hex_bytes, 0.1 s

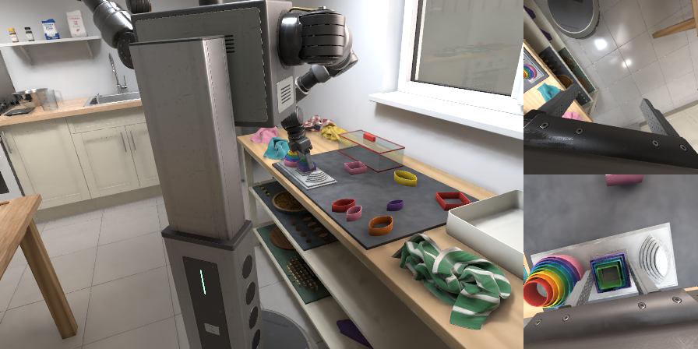R 143 521 1264, 26 96 10, 35 0 -94, 64. L -456 90 1395, 0 100 0, -92 0 39, 110. Base. Camera 589, -3 40 91, 100 8 0

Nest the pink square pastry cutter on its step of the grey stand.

8B582E78A80B7CA81F6B9800800800800800800000800800800
